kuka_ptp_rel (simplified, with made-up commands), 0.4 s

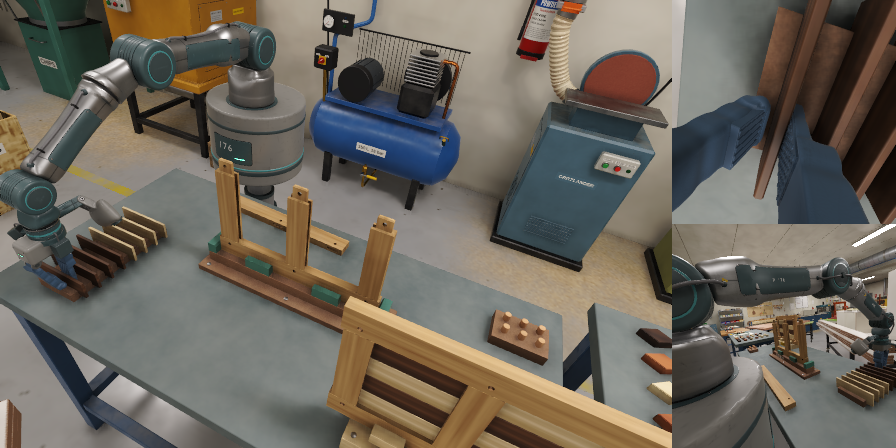R joints 3 79 45 0 57 -91, 773 -44 798, 0 0 -100, -100 4 0, 13. Torso joints 255. Base. Camera 1137 716 1535, -74 -24 -63, -39 92 10

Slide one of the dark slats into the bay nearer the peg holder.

PTP_REL {A1 0.02, A2 0.09, A3 -0.12, A4 0.00, A5 0.03, A6 -0.01}
GRIP(0.3)
